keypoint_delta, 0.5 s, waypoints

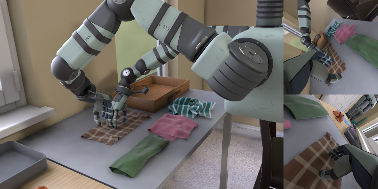R -112 465 997, -3 100 -3, -52 -4 -85, 51, tips 12 7 104, 18 71 105, 3 71 105, -11 72 102. L -141 361 806, 3 100 4, -47 5 -88, 40, tips 13 -14 105, 18 -66 106, 3 -66 105, -10 -66 102. Base. Camera 1223, -1 33 94, 100 4 0

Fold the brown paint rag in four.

R500507499502500504498500497t500501500i500500500m500500500r500500500 L500500500498500496502500504t500500500i500500500m500500500r500500500 B500500500
